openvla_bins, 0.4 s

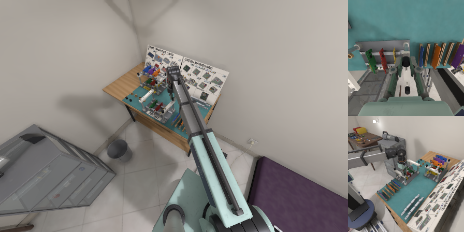R -6 -135 891, 0 57 82, 83 46 -31, 18. Base. Camera 826, 0 -57 -82

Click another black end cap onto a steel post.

128 130 131 128 128 128 26 128 128 128
